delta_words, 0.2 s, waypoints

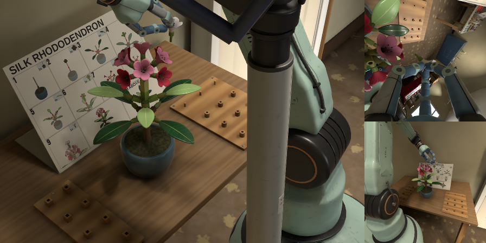R -38 632 1045, 64 68 35, 61 -73 30, 0, tips 0 -10 146, 6 3 146, -6 4 146. Base. Camera 1016, 0 66 75, 100 0 0

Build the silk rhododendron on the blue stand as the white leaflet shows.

R left 33 up 24 near 35 ccw 11 tipright 1 open 1t500509496i489493493m511493493
